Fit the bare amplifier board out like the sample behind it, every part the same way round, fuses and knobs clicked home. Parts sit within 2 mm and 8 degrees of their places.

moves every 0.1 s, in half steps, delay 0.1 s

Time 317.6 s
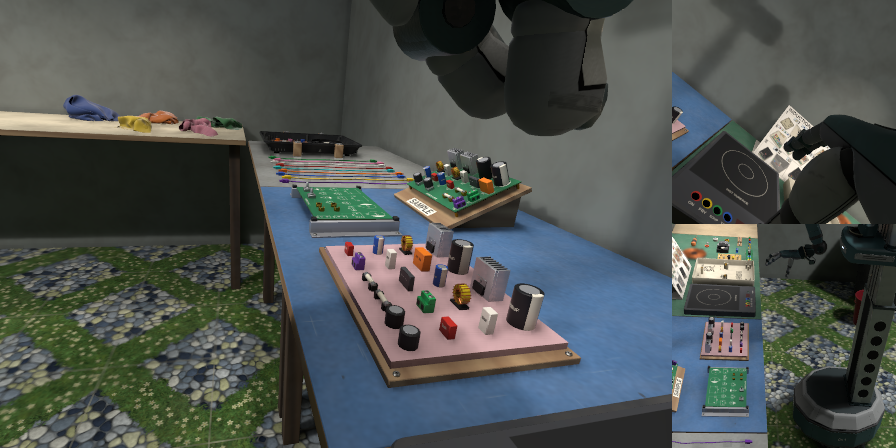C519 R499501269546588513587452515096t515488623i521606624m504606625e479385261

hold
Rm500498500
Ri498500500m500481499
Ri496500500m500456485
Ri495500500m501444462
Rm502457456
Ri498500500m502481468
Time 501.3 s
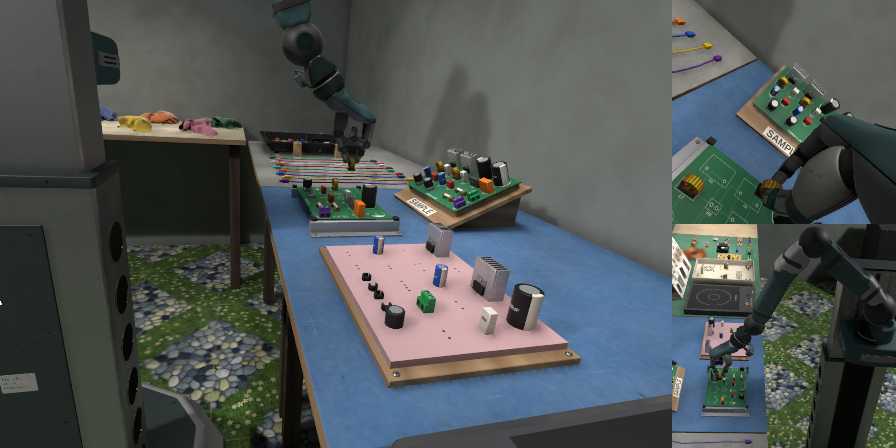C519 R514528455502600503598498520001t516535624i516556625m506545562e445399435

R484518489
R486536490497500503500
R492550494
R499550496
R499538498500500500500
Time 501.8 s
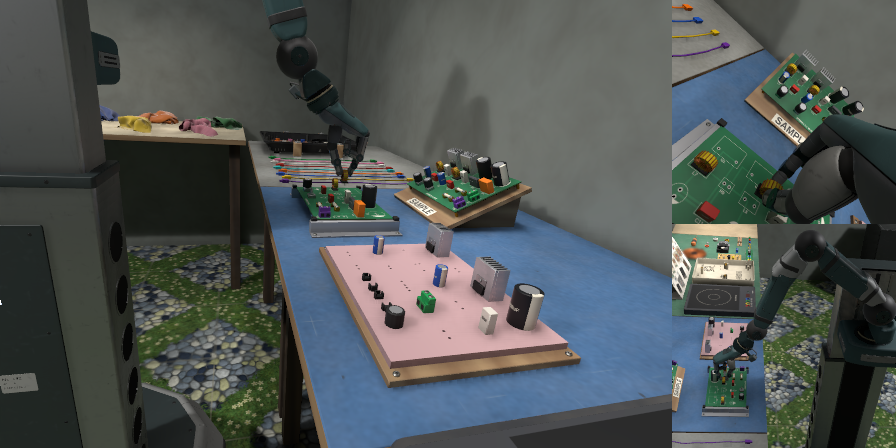C519 R511536453500600501598500520001t516535624i516556625m506545562e448402435

R500524500
R500512500t502508498i501493498
R500506500
hold
hold
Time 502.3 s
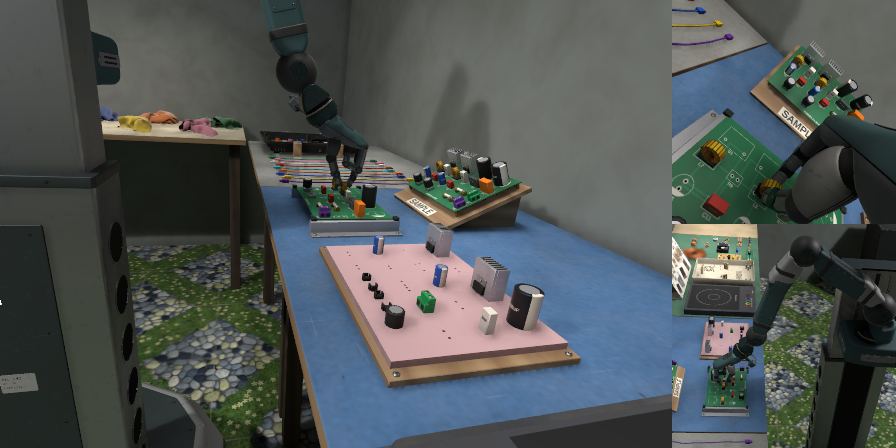C519 R511541453500600501598500520001t516535624i516557626m506545562e451407435

hold
R498502501497496497500
R496504501496492495500
R498504501496494495500
R500504500
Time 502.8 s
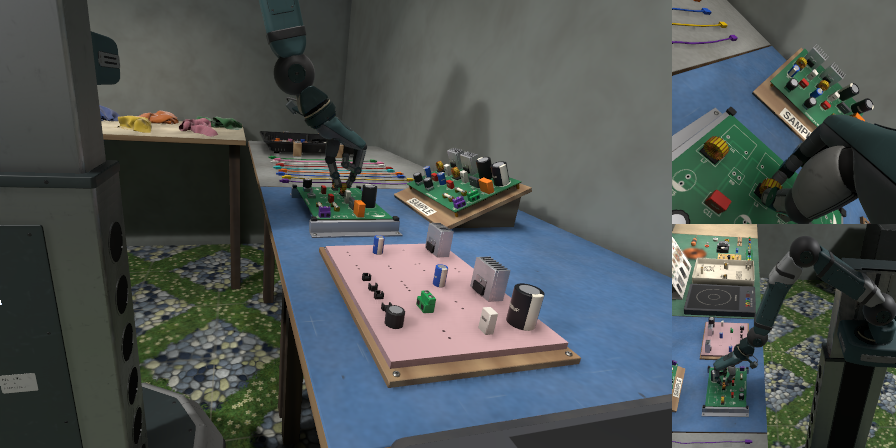C519 R511542453502600499597498524001t517535624i516557626m506545562e451408436

R500504500
R501504502
hold
R500502500
hold
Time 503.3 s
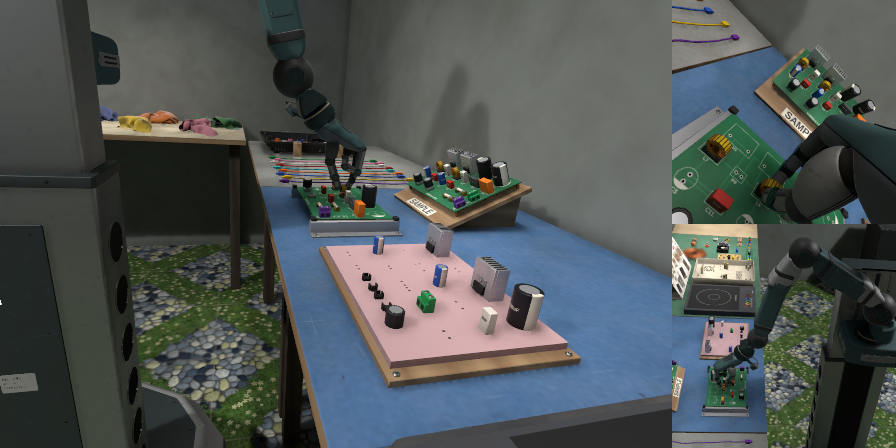C519 R511542453503600499597498524001t517535624i516557626m506545562e452408436

hold
R500500500
R500502500
R500504500
R500504500t500506498i501494498
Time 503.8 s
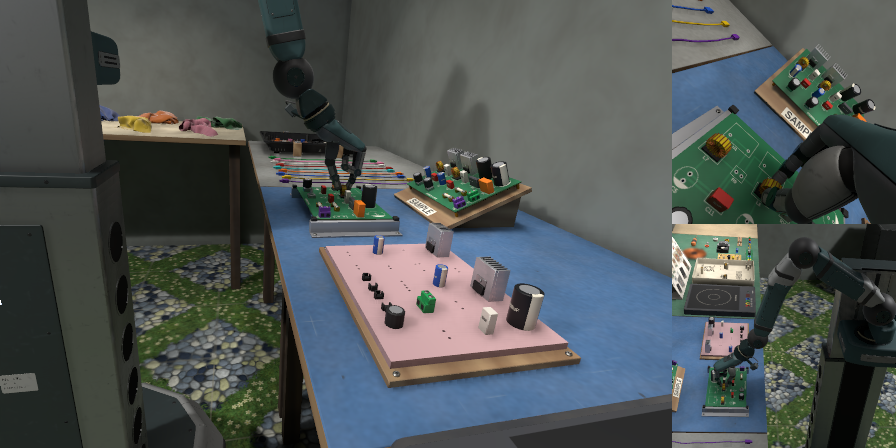C519 R511543453503600499597498524001t517535624i516557626m506545562e452409436

Rt500502499i500498499
Rt500499500i500501500
Rt500497500i499503500
Rt500495500i499505500
hold
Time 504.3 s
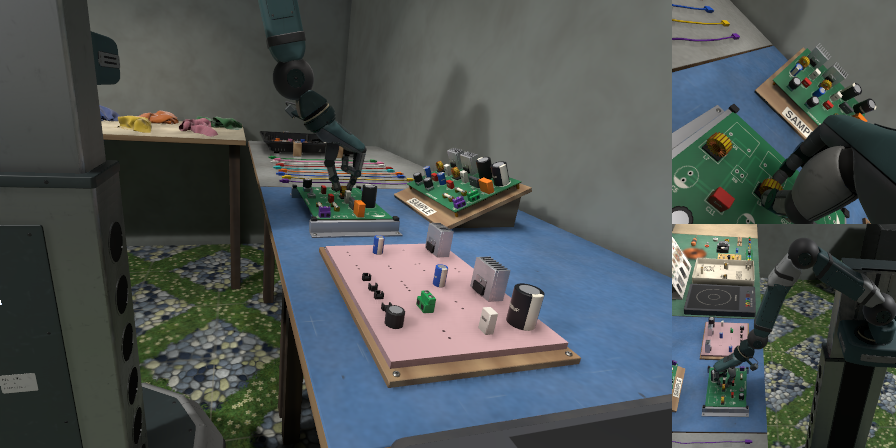C519 R511543453503600499597498524005t516532624i516559626m506545562e452409436

Rt500499500i500504500m500499503
Ri500502500m500499504
Rt499500500m500499508
R500492500m500501505
R500480500t499494501i500506500m500500504
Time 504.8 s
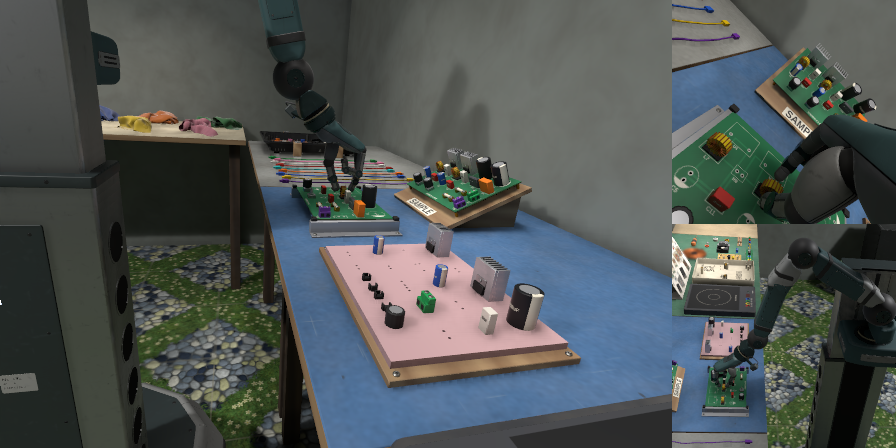C519 R511543453503600499597498524008t516531624i515563626m506543569e452409436

R501464497t500491501i500509500m500500502
R508452491500502500500t500492500m500500502
R525458467501510502500m500500502
R542470440503516501500m500500502
R557486423503520501500m500500502
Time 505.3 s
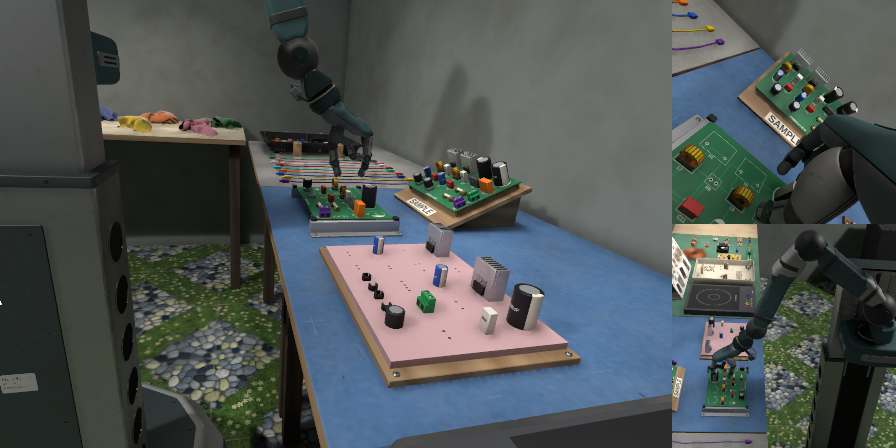C519 R515534448502600499598498520021t515522624i515572626m506544572e448403433

R563496414502522499500m500500502
R563500410502522499500
R563500410502520499500
R560500413502520499500
R556498419502518499500
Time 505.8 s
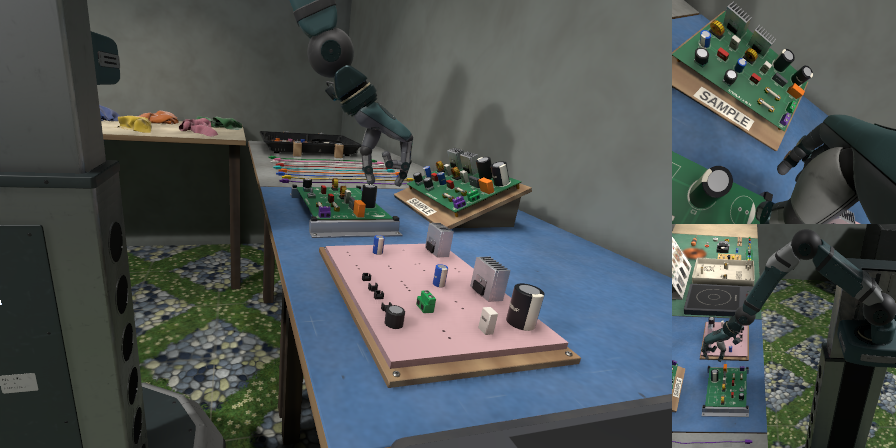C519 R531533427502600501600498501021t515522624i515573626m506543574e452406422

R547500430502514499500
R537500446500510500500
R524500463500506500500
R515498476499504498500
R508500485
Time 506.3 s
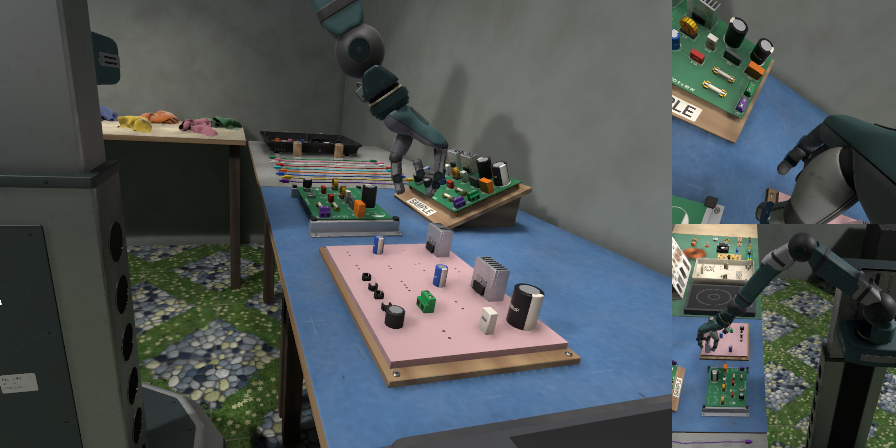C519 R541533413502600502600499490021t515522624i515573626m506544574e456412415

hold
hold
hold
hold
B494500500
B483500500
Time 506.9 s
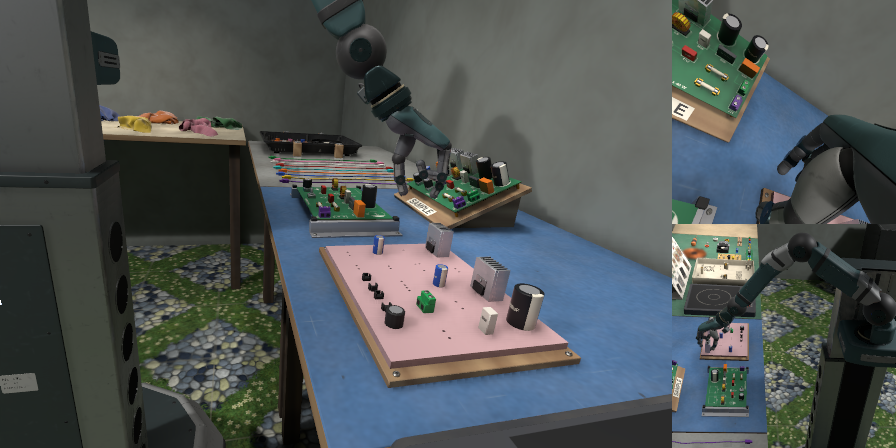C519 R542533411502600502599498490021t515522624i515573626m506544574e456412413

B470500501
R501500496 B459500502
B450500503
B442500503
B437500504
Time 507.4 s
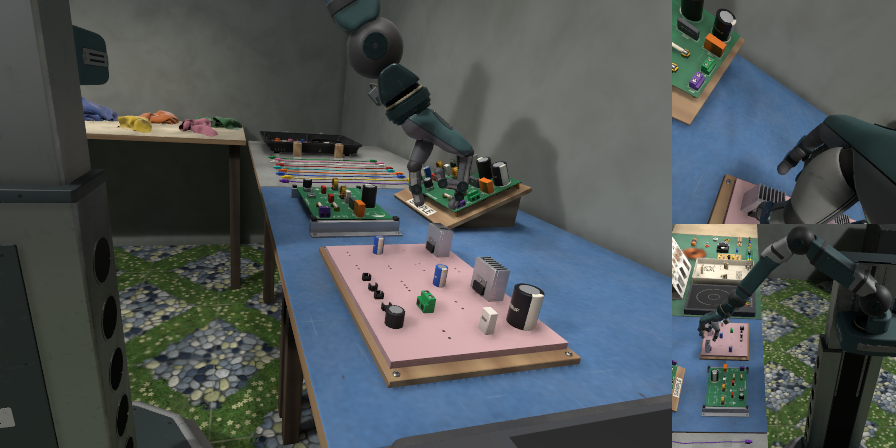C519 R547533390502600502599498490021t515522624i515573626m506544574e461412392

B434500504
B433500504
B435500503
B439500503
B446500503
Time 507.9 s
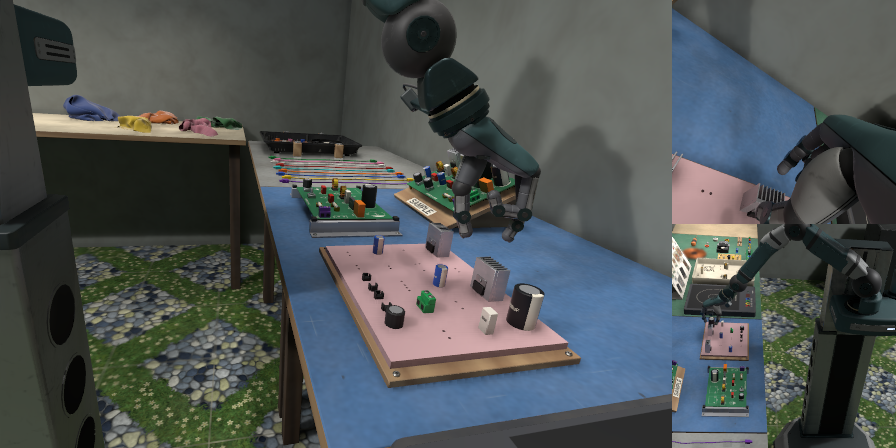C519 R555533358502600502600498491021t515522624i515573626m506543574e469412359

B455500502
B464500502
B475500501
B488500501
hold
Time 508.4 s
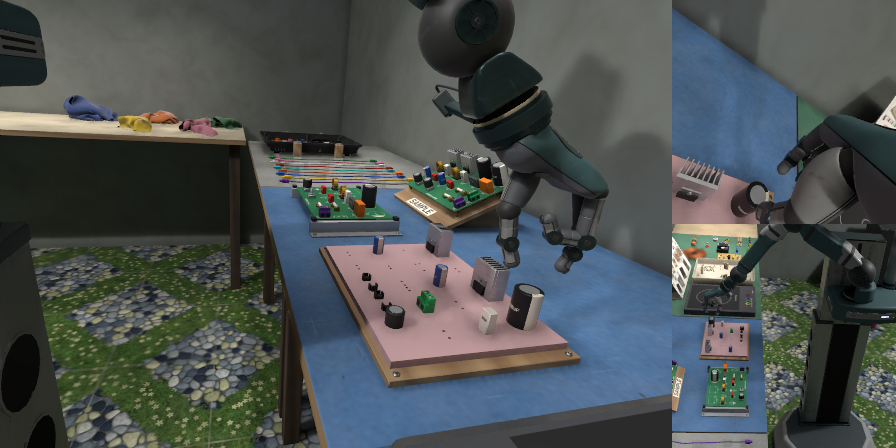C519 R559533343502600502600498492021t515522624i515573626m506543574e474412344

hold
hold
hold
hold
hold
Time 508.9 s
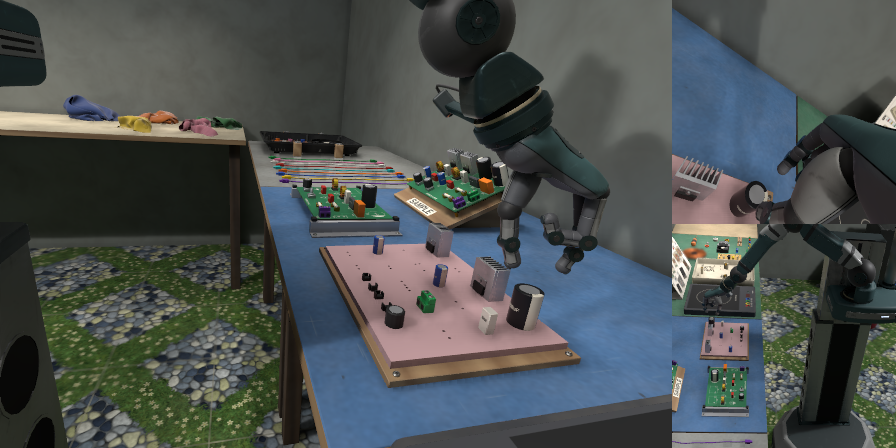C519 R559533343502600502600498492021t515522624i515573626m506544574e473412344

hold
hold
R500504500
R501512502
R499522504
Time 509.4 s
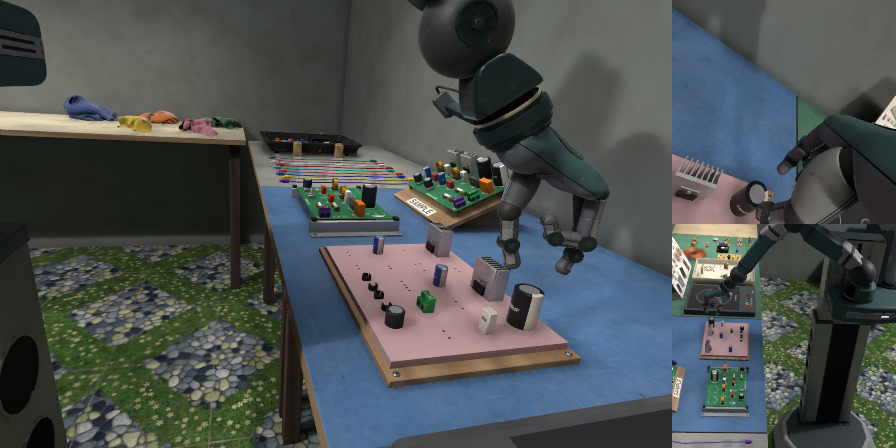C519 R559534343502600502600498492021t515522624i515573626m506544574e474413344

R500532506
R501536504
R501534502500500500500
R498528501
R500516500
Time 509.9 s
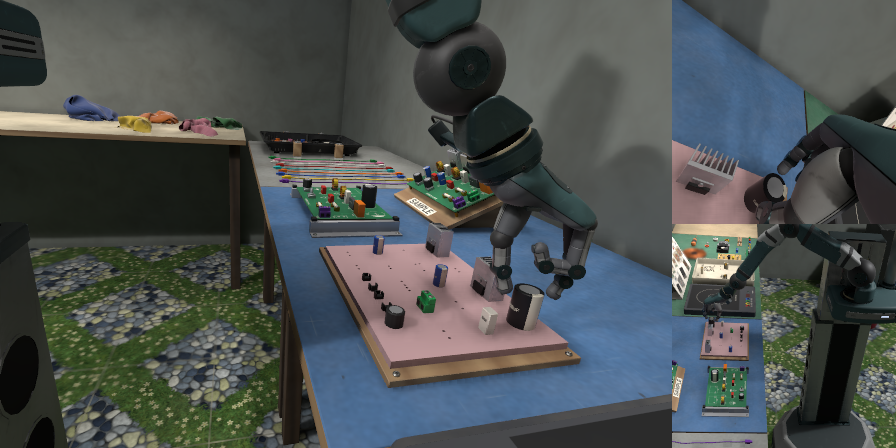C519 R559541344502600502600498492021t515522624i515573626m506544574e477418344

R500508500
hold
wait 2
Rt500504500i500494499
hold
Rt500504500i500495500
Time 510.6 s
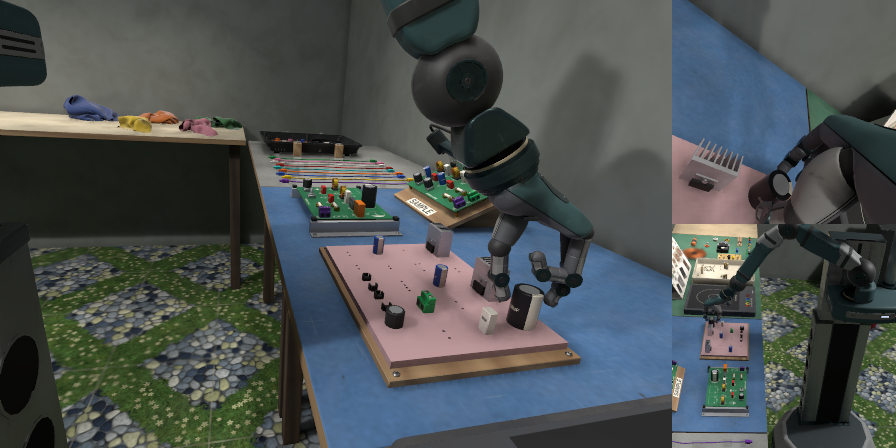C519 R559543344502600502600498492020t515522624i515572626m506543574e477420344

Rt500504500i500496500
Rt499500500i500501500
Rt500505499i500495499m500500499
Rt500510497i501490497m500500497
Rt501513496i501487496
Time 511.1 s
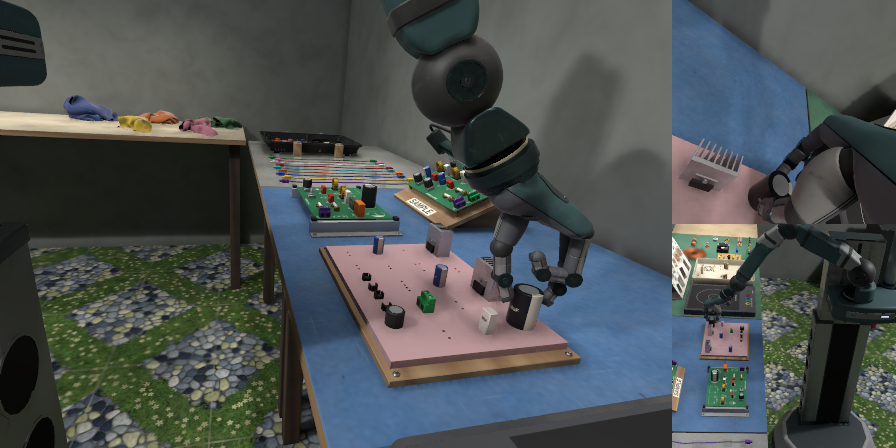C519 R559543344502600502600498492014t515526624i515567625m507544573e477420344

R500494500t501512497m500500497
R500486500t501514497i502487497m500500497
R500474500m500500497
R500458500m500500497
R496440501t501513497m500500497
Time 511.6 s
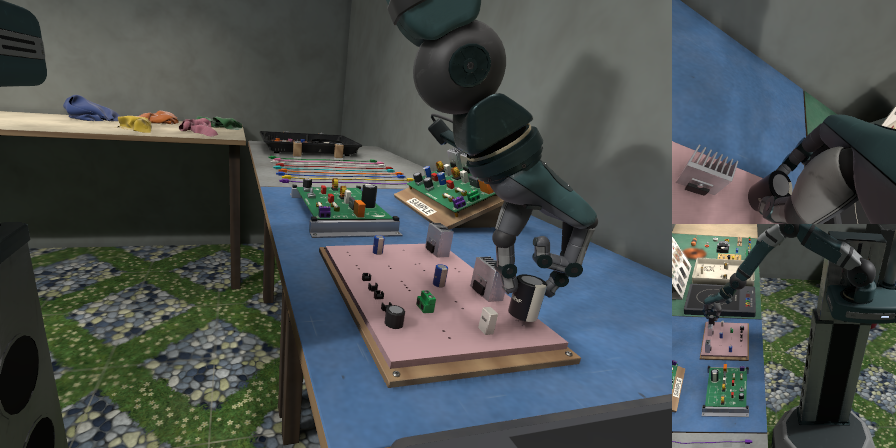C519 R559539344502600502600498492013t515527624i515566625m507544569e476418344

R490428503
R479436507m500500497
R462464512500498500500
R458486514
R468496512501498502500m500501498
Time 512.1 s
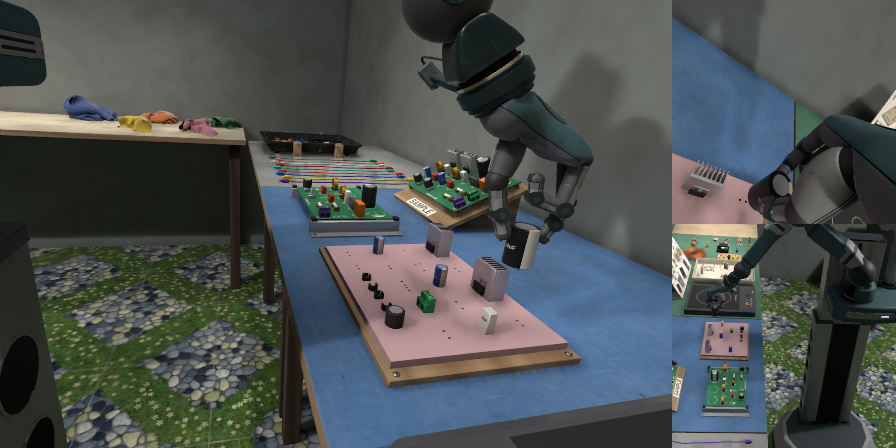C519 R554526346503600502600497493013t515527624i516566625m507544565e469406345

R482500508
hold
hold
hold
B502500500
B510500500
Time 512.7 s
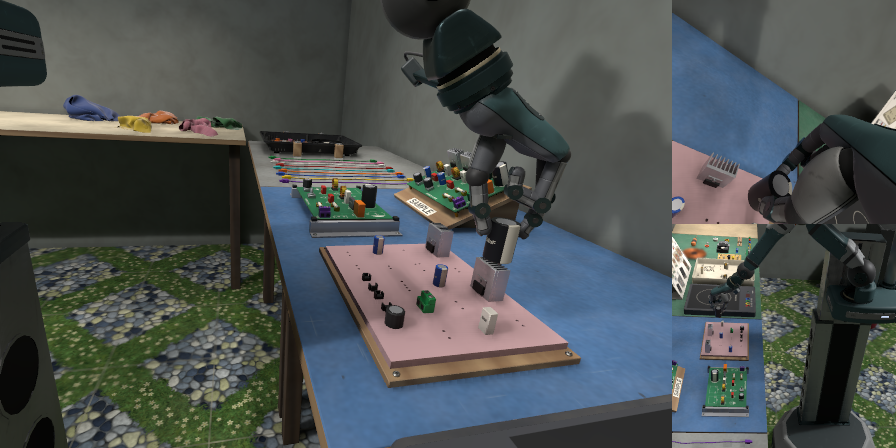C519 R550525347502600502600498494013t515527624i516566625m507545563e467403346

B521500499
B532500498
B541500498
B550500497
B557500497
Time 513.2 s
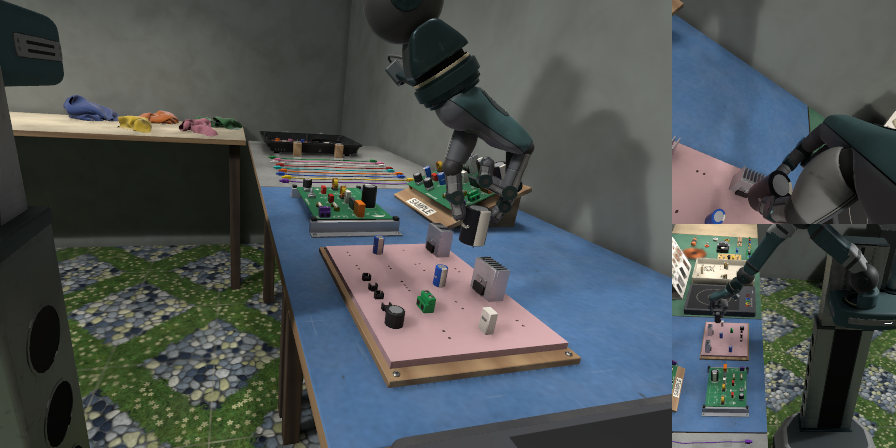C519 R546526364502600503600498493013t515527624i516566625m507545563e463403363

B562500496
B567500496
B569500496
B569500497
B567500497
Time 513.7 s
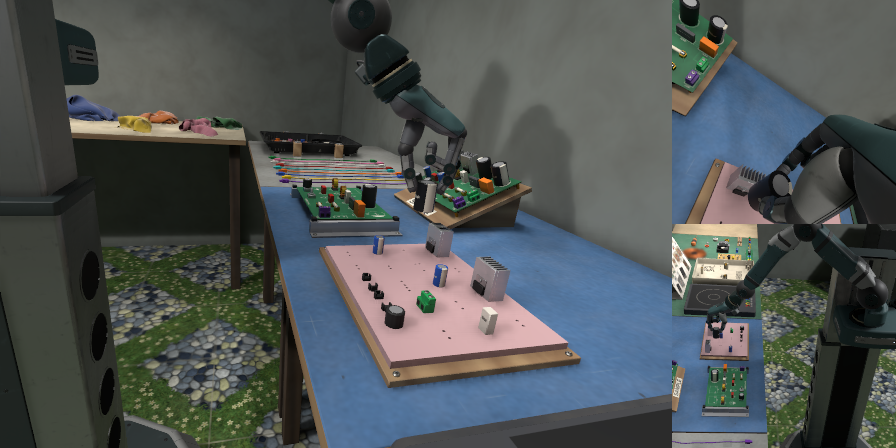C519 R537525397502600502600498492013t515527624i516566625m507545563e454403396

B564500497
B559500497
B552500497
B545500497
B535500498
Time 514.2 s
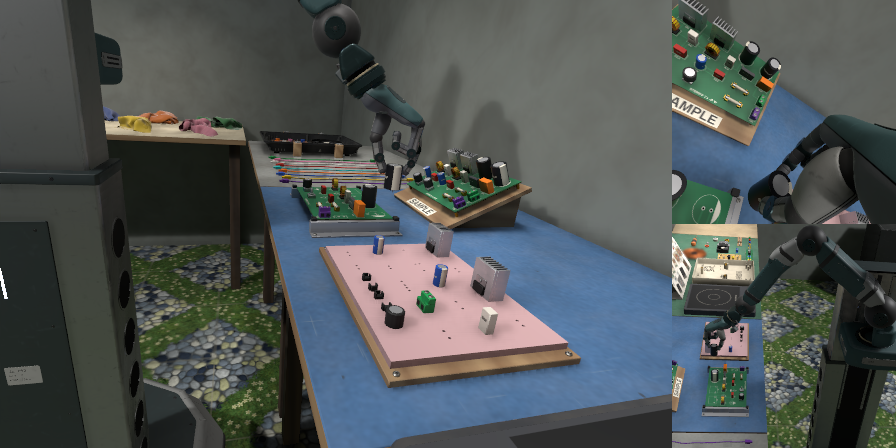C519 R531525424502600502600498491013t515527624i516566625m507545563e448403424

B525500499
B514500499
hold
hold
Rt502513497
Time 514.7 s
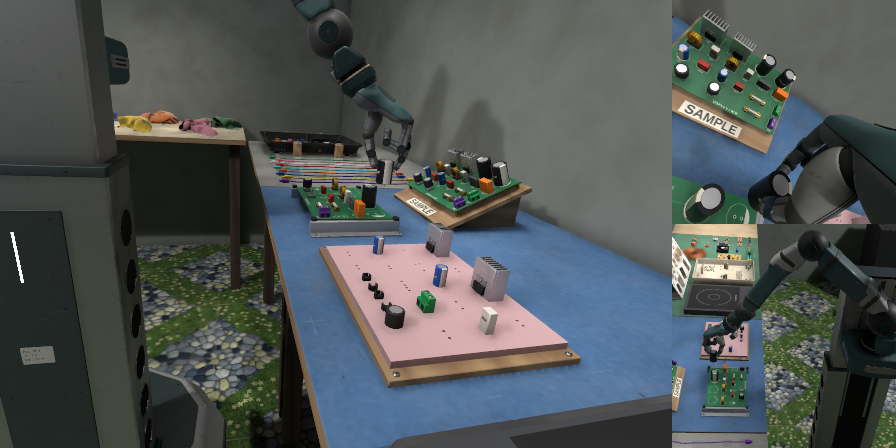C519 R529525430502600502600498490013t515527624i516566625m507545563e446403431

hold
hold
hold
hold
R497504499499500498500
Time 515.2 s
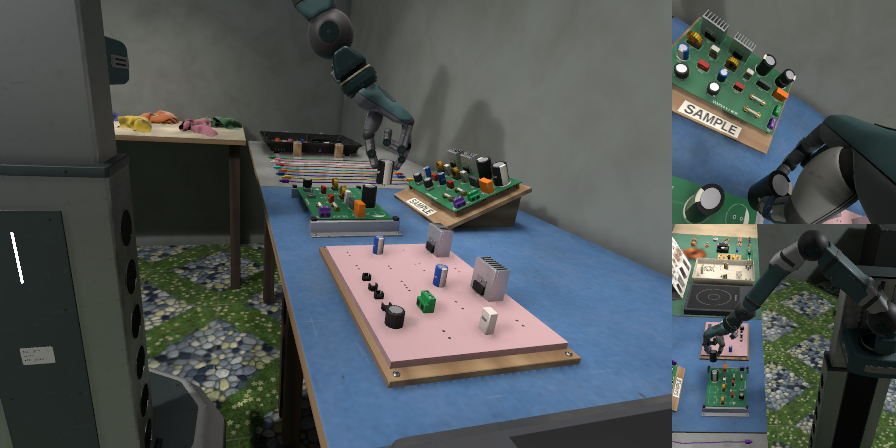C519 R529525430502600502600498491013t516527624i516566625m507545563e446403431

R492512496497498497500
R487524494497496497500
R487534494496498495500
R492542494
R495542497497498499500
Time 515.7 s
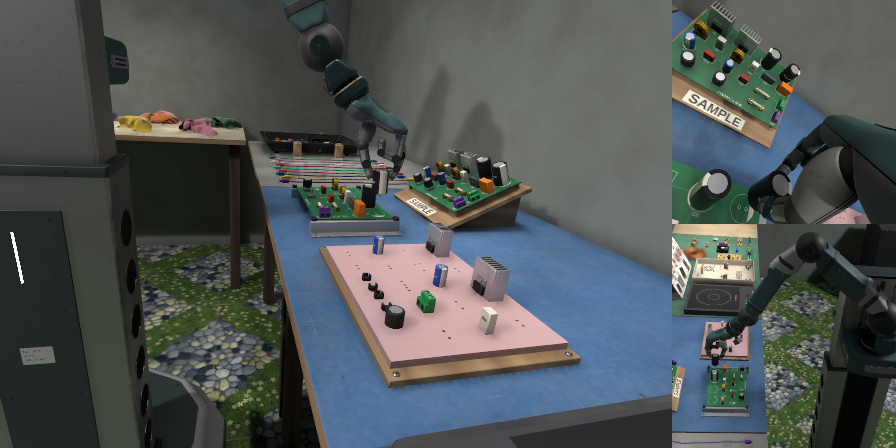C519 R527531429505600500600495492013t516527624i516566625m507545563e448405430

R497532499
R497520499
R500510500
R500506500
hold
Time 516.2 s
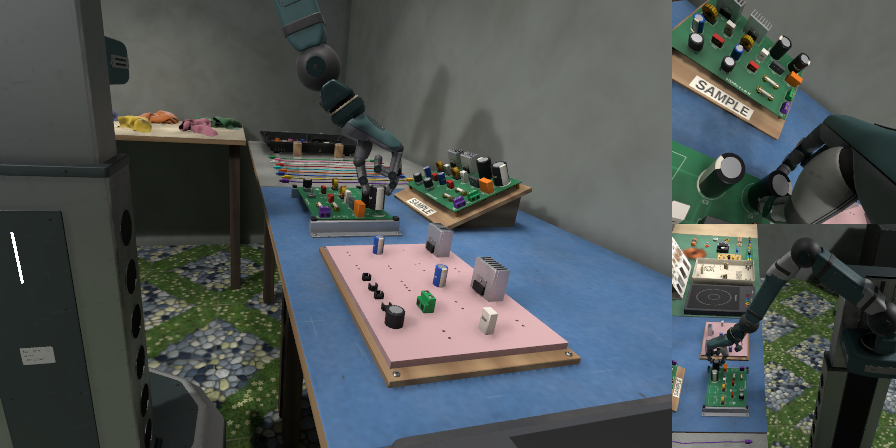C519 R526538429505600499600495493013t516527624i516566625m507545563e451410430

hold
hold
R504502499503504503500
R506504498504506505500
R506502498503504503500
hold
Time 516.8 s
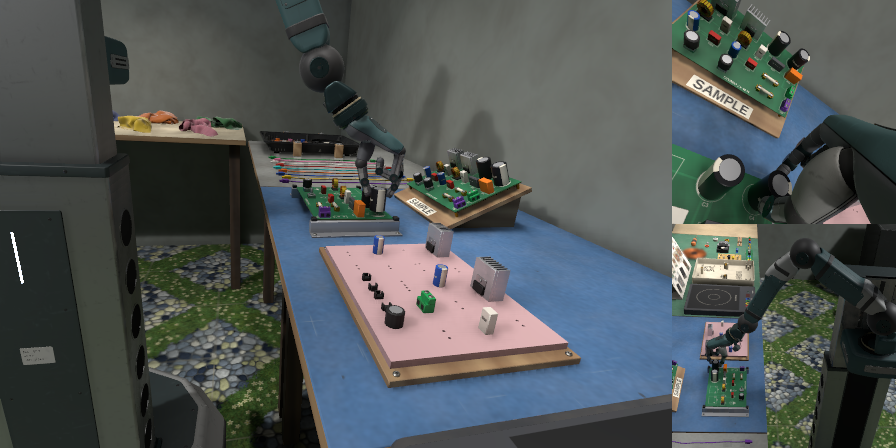C519 R527539428503600501600497491013t516527624i516566625m507545563e451411430

hold
hold
R498502501
hold
R500502500
R500502500
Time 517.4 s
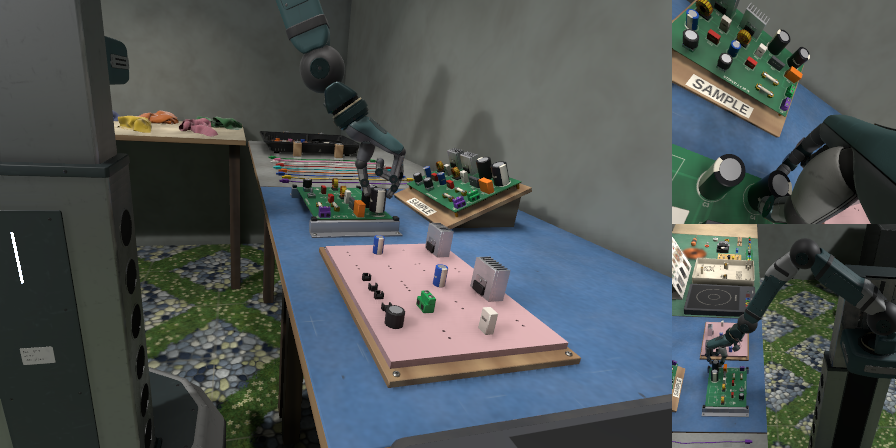C519 R527539429503600502600497491013t516527624i516566625m507545563e452411430

R500504500
R500504500
hold
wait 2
R500502500
hold
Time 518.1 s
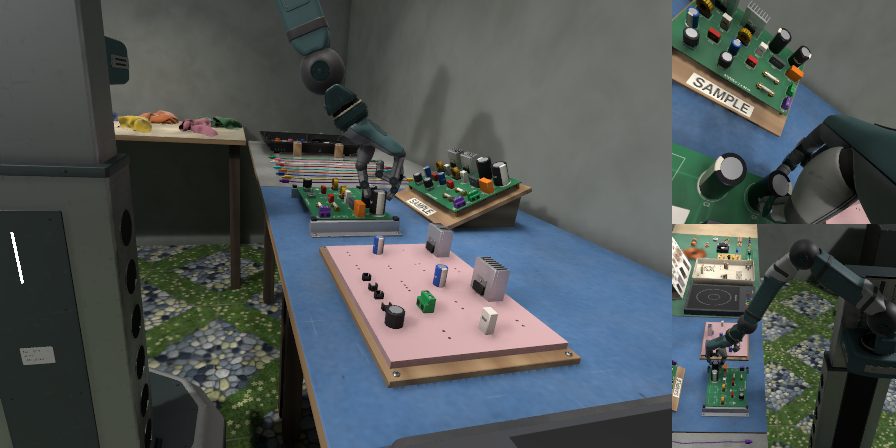C519 R527540428503600502600497491013t516527624i516566625m507545563e452412430

R500504500
R500504500t501510498i501490497
Rt500503499i500497499
Rt500499500i500501500
Rt500497500i500503500
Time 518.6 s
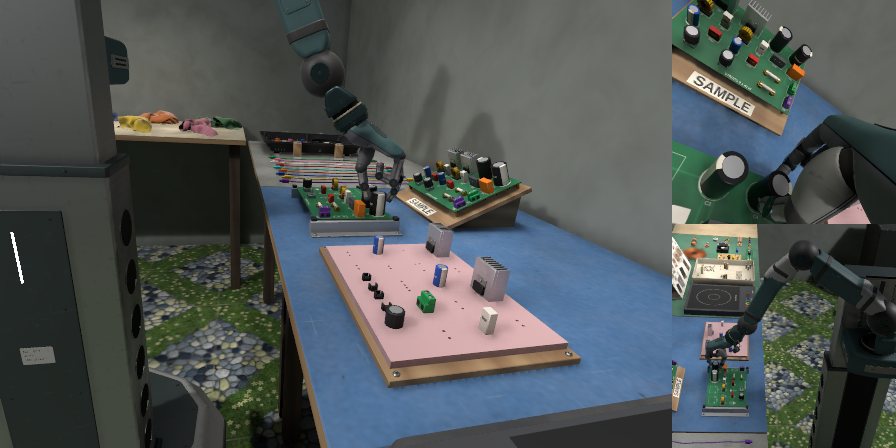C519 R527541428503600502600497491014t516526624i515567625m507545563e452413430

Rt500496500i500504500
hold
Rm500499502
Rm500499506
R500498500m500498507
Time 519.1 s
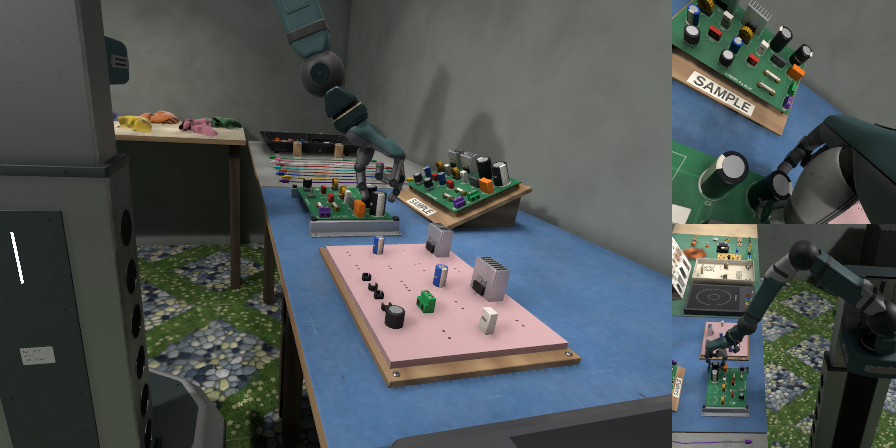C519 R527541428503600502600497491020t515522624i515571625m507544565e452413430

R500492500m500499507
R498482501m500500506
R498468501503504501500
R499460498506508500500t500504500i500496500
R499470498510514499500
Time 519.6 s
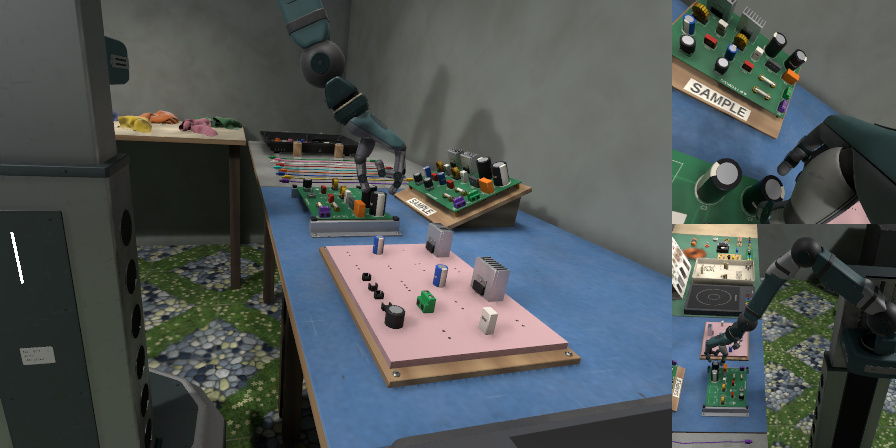C519 R527536429503600503599498489020t515522624i515571625m507543573e451410430

R499486498514520498500t500504500i500496500
R501494497515520499500t500501500i500499500
R499498498512516498500t500505499i501494499m500500499
R499500498508512499500t500501500i500498500m499500500
R499502498506508500500t500506499i501493499m500500499
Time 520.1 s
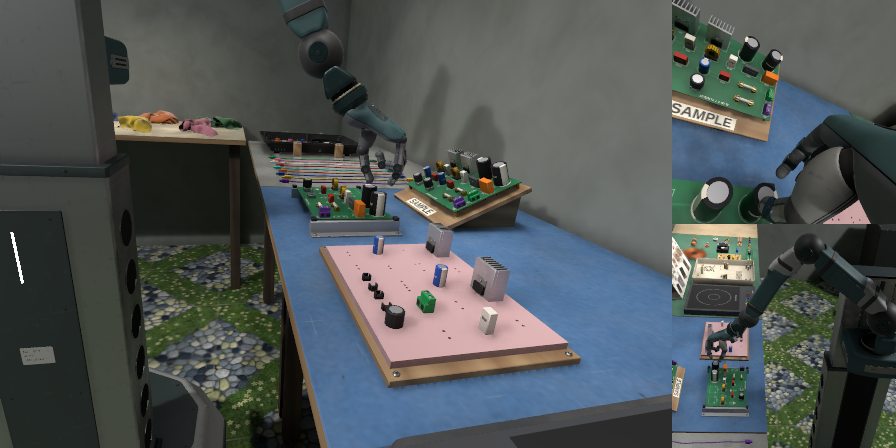C519 R527532428506599514596498473010t516528624i516565625m507543573e449407429

Rt499500500i499500500m500500501
Rt500506499i500494499m500500499
Rt499498501i499503501m500500501
hold
Rt500496501 B501500499
B508500498
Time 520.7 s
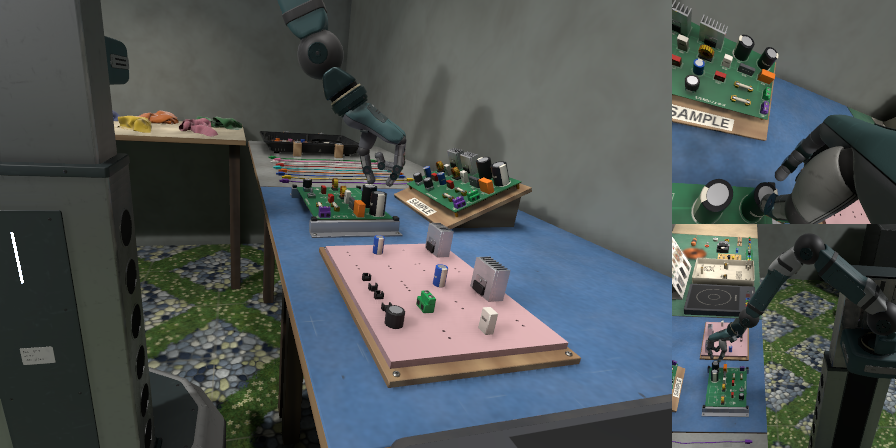C519 R527533428506599515596499471010t515529624i515565626m507543574e449407429

B522500496
B538500493
R498498507 B550499490
B557499488
B557499489
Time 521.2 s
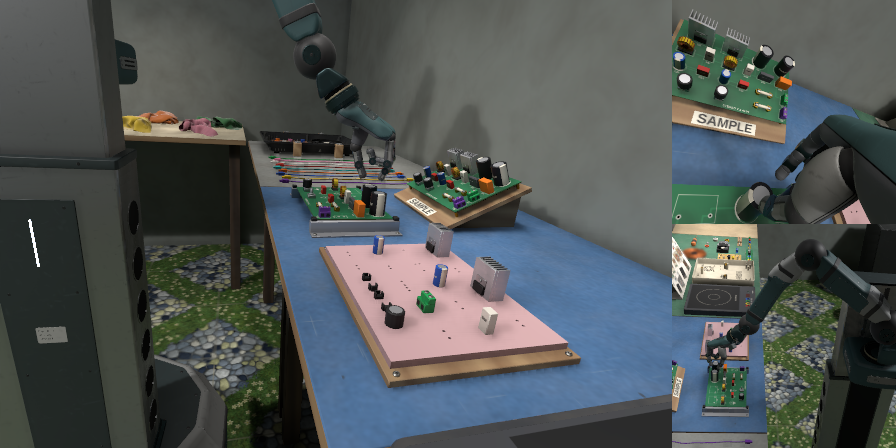C519 R524533442506599515595499469011t515528624i515565626m507543574e446407442

B552500491
B542500493
B528500495
B512500496
B502500493
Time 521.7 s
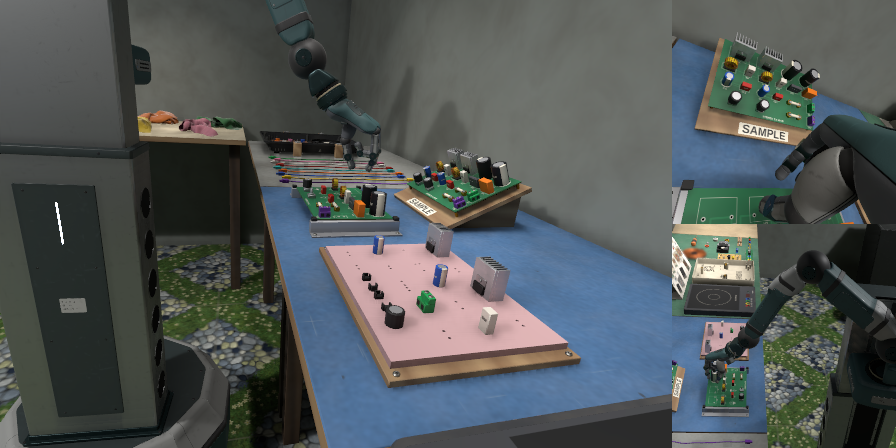C519 R519533460507599515594499466011t515528624i515565626m507543574e441407463

B499500483
B499500470
R499500503 B500500458
R499500498 B501500448
B501500439
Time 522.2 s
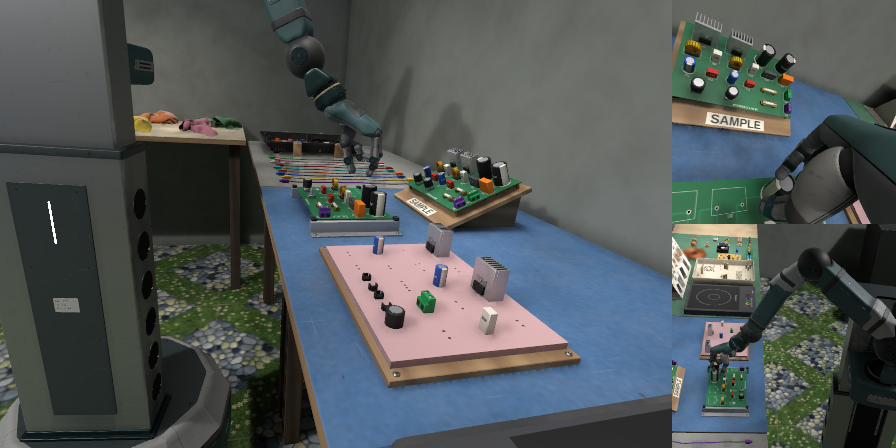C519 R519533445508599514590499457011t515528624i515565626m507543574e442407458

R500500500 B501500431
R499500498 B501500425
B501500421
B501500421
B501500421
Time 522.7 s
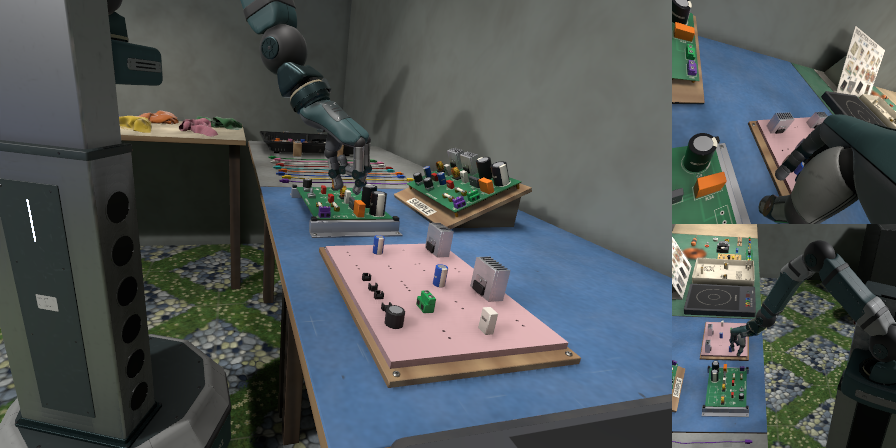C519 R508533403512599511574499433011t515528624i515565626m507543574e438407438

B501500424
B501500429
B501500436
B500500444
B500500454
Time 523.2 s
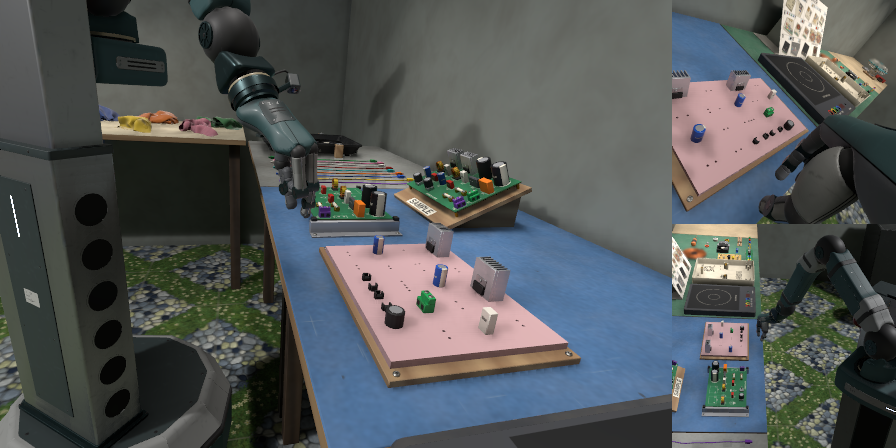C519 R490533372514599508555499416011t515528624i515565626m507543574e431407423

R500500500 B500500466
B501500478
R501500502 B501500490
R501500502
hold
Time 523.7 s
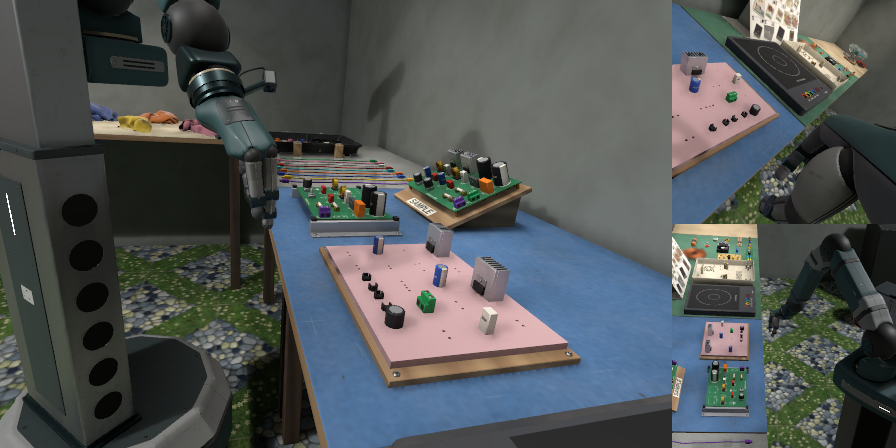C519 R484533364515599507549499413011t515528624i515565626m507543574e428407419

hold
R508498499
R521498500500498500500
R538498500500494500500
R554496499500492500500
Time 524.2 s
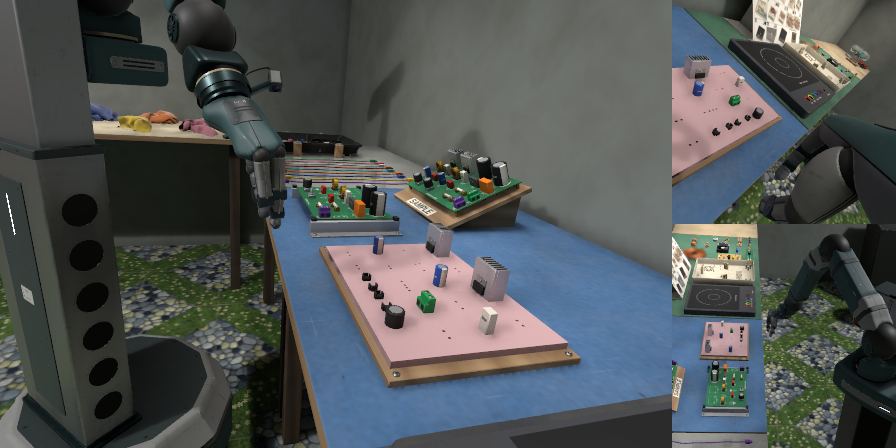C519 R487532364515599507550499413011t515528624i515565626m507543574e429408420

R573492499500490500500
R590492500500488500500
R601492499499488498500
R606490497499488498500
R609488498499488498500
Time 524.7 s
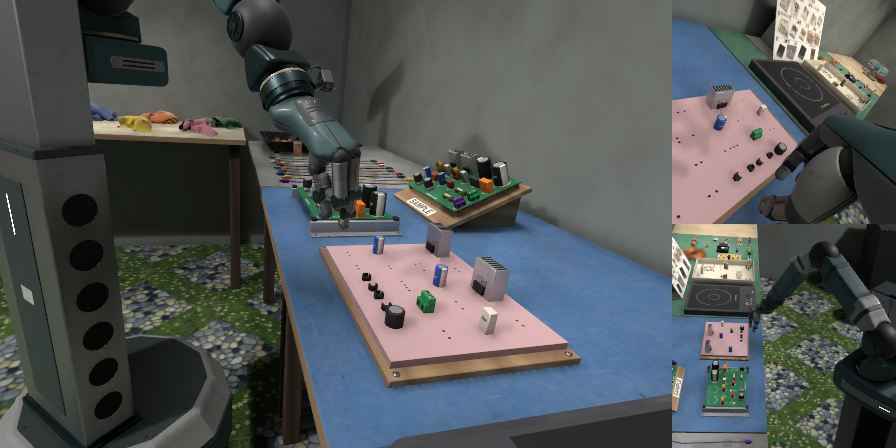C519 R509531364514599509558499419011t515528624i515565626m507543574e437414421

R609490500500488500500
R605492499499490498500
R597494500499490498500
R576502500499492498500
R555514501
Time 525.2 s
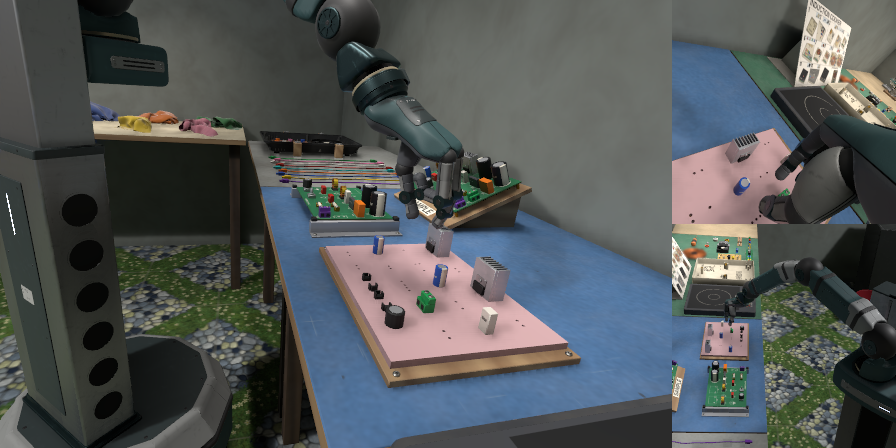C519 R536529364512599510566499425011t515528624i515565626m507543574e447429423

R530520501499498498500
R511520501
R502512499
hold
hold
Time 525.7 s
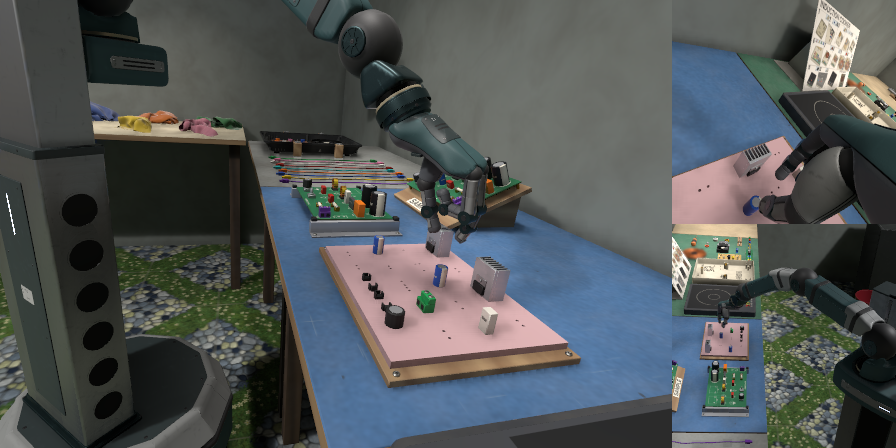C519 R541533364513599510567499426011t515528624i515565626m507543574e450440423

hold
R500506500
R501516502
R501530502
R503540501
R501548502
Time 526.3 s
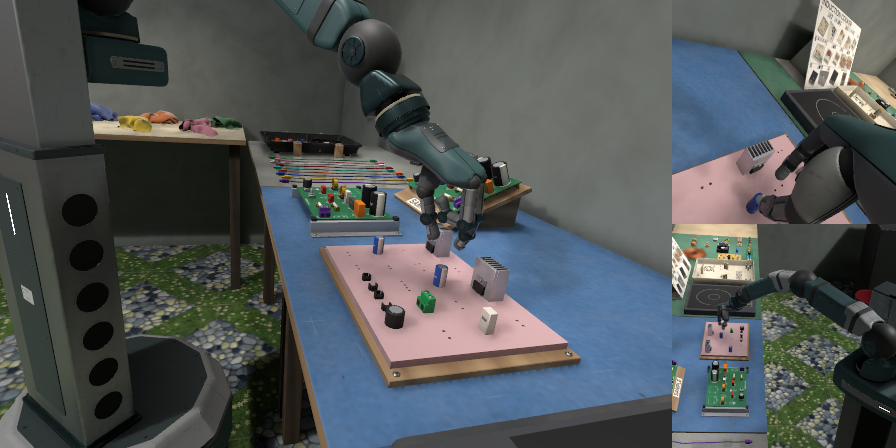C519 R541537364513599510567499426011t515528624i515565626m507543574e451444423

R500546500
R500534500
R500522500
hold
hold
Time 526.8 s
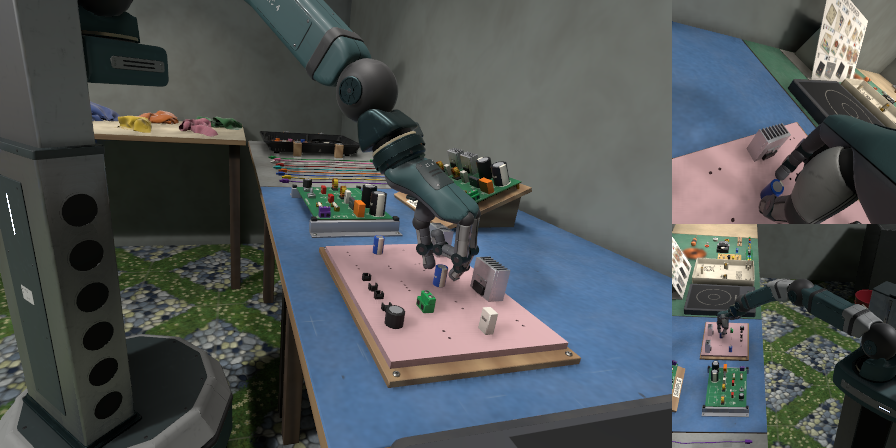C519 R541547364513599510567499426011t515528624i515565626m507543574e451451422

hold
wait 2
R499500498t500506500i501494500
hold
Ri501494500
Rt500505500i501494500
